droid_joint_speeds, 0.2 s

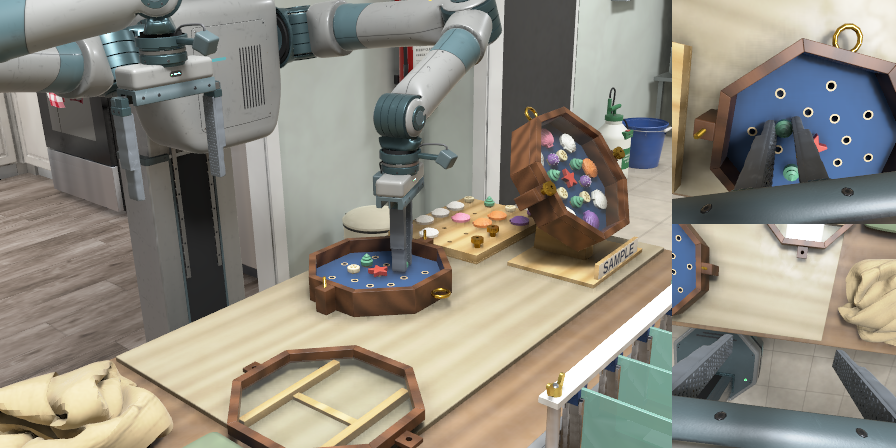R joints 112 69 -93 122 -74 101 -126, 463 -381 266, 0 0 -100, 0 -100 0, 128. L joints 97 11 -113 96 -85 68 -75, 571 -16 43, 0 0 -100, 39 -92 0, 21. Torso joints 654. Base. Camera 1359 -962 566, -66 66 -34, 72 69 -5

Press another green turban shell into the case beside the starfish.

[-0.01, -0.01, -0.01, -0.03, -0.01, -0.01, -0.02, 0.00, -0.09, -0.03, -0.03, -0.08, -0.06, -0.04, -0.03, 0.91, -0.001, 0.000, 0.000, 0.00]
